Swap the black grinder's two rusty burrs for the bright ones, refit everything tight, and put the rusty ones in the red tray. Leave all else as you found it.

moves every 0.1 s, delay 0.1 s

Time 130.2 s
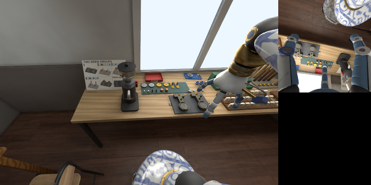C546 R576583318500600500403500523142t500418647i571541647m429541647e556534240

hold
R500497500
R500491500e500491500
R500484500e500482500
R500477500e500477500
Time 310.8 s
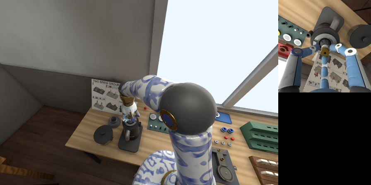C546 R485646338500600500401500511033t500476646i521512646m478512646e523540279

R500500500500443500500
R501500500500443500500
R500500500500443500500
R500500500500444499500
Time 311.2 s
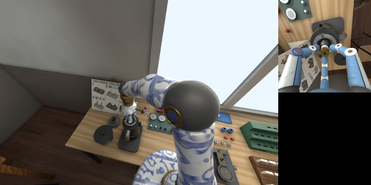C546 R485647338500600500426500433033t500476646i521512646m478512646e525540281

R500499500500450499500
R500499500499458500500
R500500500499468500500
R500500500500478500500
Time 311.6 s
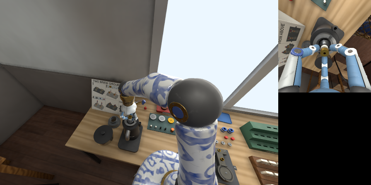C546 R485647338500600500486500401033t500476646i521512646m478512646e527541283

R500500499500488500500
hold
hold
hold
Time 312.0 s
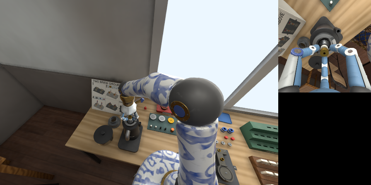C546 R485647338500600500502500400033t500476646i521512646m478512646e528541283

Rt500504500i496498500m504498500
hold
Rt500504500m504498500
Rt500504500i496498500m504498500
Rt500504500i496498500m504498500
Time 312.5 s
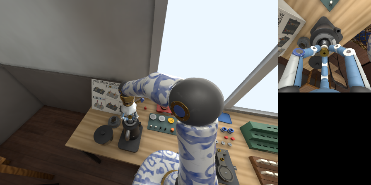C546 R485647338500600500501500400026t500479646i518510646m482510646e528541284

Rt500504500i496498500m504498500
Rt500499500i498499500m499500500
Rt500505497i493496496m507496496
Rt500511494i487492492m515491491
Rm514492493
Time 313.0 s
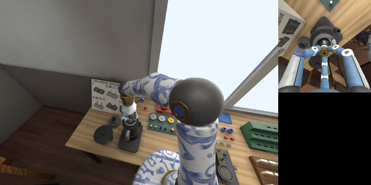C546 R485647338500600500501500400020t500482646i515509646m484509646e528541284

R500499500500505500500t500510496i488493494
R500499500500513500500
R500499500501524500500
R500499500501537501500e494499494
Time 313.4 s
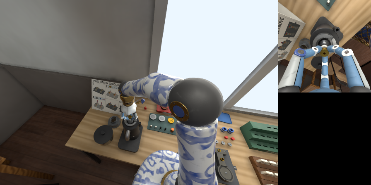C546 R485647338500600500488500401019t500483646i515508646m485510646e528541283

R500499500500547501500
R500499500500553500500t500511495i485493492m514490492
R500499500500557500500t500513494i483492491m515488491
R500499500500558500500t500514493i481491489m517487489
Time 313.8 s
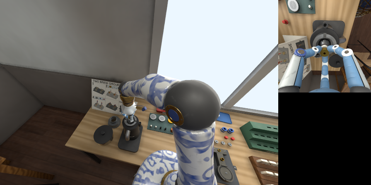C546 R485647338500600500426500432019t500483646i515508646m485510646e525540281

R501499501500558500500
R501499501501558500500
R501499500501558500500
R501499500501558501500e491500494
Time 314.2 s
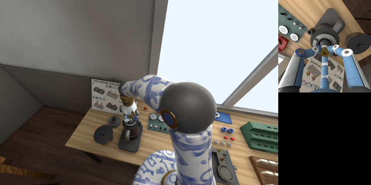C546 R485647338500600500401500511018t500483646i514508646m485509646e523540280

R501499501500558501500
R501499501500558500500
R501499501500558500500
R501499500501558500500
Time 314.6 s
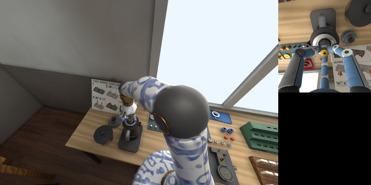C546 R485647338500600500443500582018t500483646i515508646m485509646e520541278

R501499500501558500500
R501499500500558500500
R501499500500558501500e491502493
R501499500501558500500
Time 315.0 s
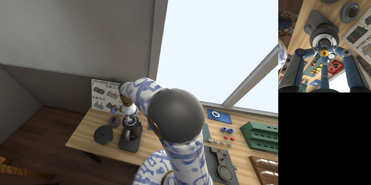C546 R485647338500600500525500597018t500483646i515508646m485509646e517541276

R501499500501558500500
R501499500500558500500
R501499499500557500500
R501499499500558500500
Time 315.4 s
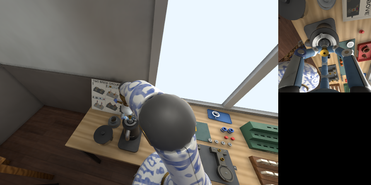C546 R485647338500600500590500544018t500483646i514508646m485509646e513542274

R501499499501554500500
R501499499501547500500e489503493
R501499499500537500500
R501499499500527500500
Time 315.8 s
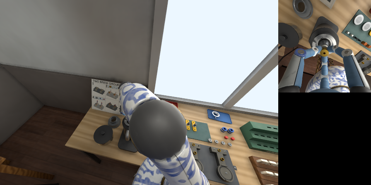C546 R485647338500600500596500472018t500483646i514508646m485509646e509543271

R501499499500517500500
hold
hold
hold
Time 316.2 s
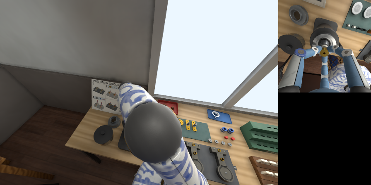C546 R485647338500600500588500452018t500483646i514508646m485508646e507544270

Rt500507497i490495496m509494496
R500499500500498500500t500501500i499500500m501500500
R500499500500497500500t500499500i501500500m499500500
R500499500500495500500t500499500i501501500m499501500
R500500499500488500500t500498499i501501499m499501499
R500500500500480500500t500498499i502501499m498501499
